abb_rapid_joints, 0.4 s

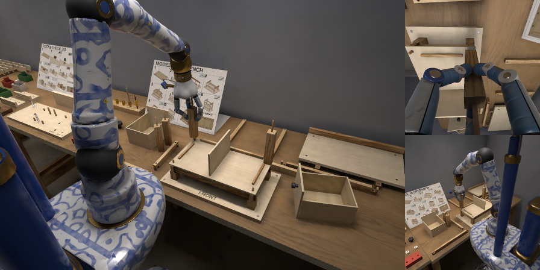R joints -24 15 -25 113 5 51 25, 470 3 205, 5 -4 -100, 87 -48 6, 20, tips 0 -10 145, 8 6 147, -30 17 149. Torso joints 579. Base. Camera -241 -477 697, 71 42 -56, 49 -87 -5
MoveAbsJ [-23.7,14.9,-25.1,112.7,5.2,51.0,25.4], vmax, fine, tool0;
g_MoveTo 19.7;
Set_thumb [0.0,-9.6,145.2];
Set_index [8.1,5.8,146.6];
Set_middle [-29.7,16.6,148.6];
Set_torso [579.4];
Set_base [0.0,0.0,0.0];

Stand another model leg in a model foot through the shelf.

MoveAbsJ [-24.0,15.1,-25.1,113.7,4.9,49.3,25.7], vmax, fine, tool0;
g_MoveTo 5.2;
Set_thumb [0.0,-8.6,144.7];
Set_index [5.8,7.1,145.9];
Set_middle [-24.3,13.8,147.1];
Set_base [0.1,-0.1,0.0];
